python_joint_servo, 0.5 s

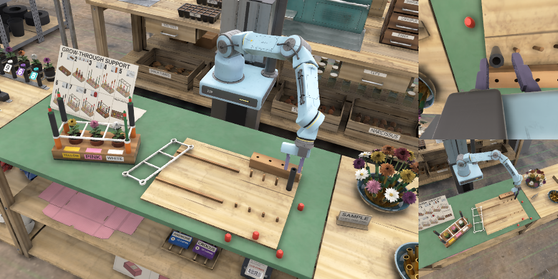R joints -64 68 -42 64 22 46 9, 606 480 114, 42 5 -91, 11 -99 0, 38. Torso joints 572. Base. Camera 1703 525 1064, -73 -27 -63, -39 92 5
arm.servo_j([-1.112, 1.184, -0.732, 1.109, 0.380, 0.808, 0.163])
arm.gripper.move(0.038)
torso.move(0.572)
base.move(0.000, 0.000, 0.000)

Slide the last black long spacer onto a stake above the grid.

arm.servo_j([-1.091, 1.213, -0.721, 1.083, 0.388, 0.793, 0.166])
